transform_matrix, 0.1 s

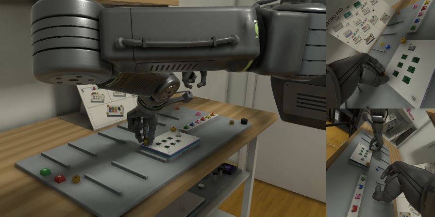R 442 -127 139, 0 0 -100, 34 94 0, 11, tips 15 23 90, 14 56 91, 6 36 62, -8 34 55, -18 33 50. L 431 117 49, 0 0 -100, -90 44 0, 10, tips 19 -27 104, 19 -53 105, 0 -47 105, -8 -35 51, -18 -33 46. Base. Camera -41 673 361, 58 -76 -30, -79 -61 3
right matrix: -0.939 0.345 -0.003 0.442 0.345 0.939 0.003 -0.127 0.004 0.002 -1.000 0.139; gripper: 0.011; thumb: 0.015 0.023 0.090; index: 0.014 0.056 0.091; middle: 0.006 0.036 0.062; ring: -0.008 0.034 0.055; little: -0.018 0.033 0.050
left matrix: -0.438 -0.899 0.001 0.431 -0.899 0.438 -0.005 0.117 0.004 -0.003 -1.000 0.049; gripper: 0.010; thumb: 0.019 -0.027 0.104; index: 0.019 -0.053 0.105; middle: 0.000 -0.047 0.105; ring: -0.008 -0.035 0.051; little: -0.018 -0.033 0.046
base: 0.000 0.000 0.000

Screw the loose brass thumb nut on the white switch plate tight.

right matrix: -0.939 0.345 -0.003 0.442 0.344 0.939 0.004 -0.127 0.005 0.002 -1.000 0.139; index: 0.014 0.057 0.091
left gripper: 0.000; thumb: 0.014 -0.038 0.102; index: 0.017 -0.043 0.103; middle: 0.003 -0.042 0.104; little: -0.017 -0.033 0.046
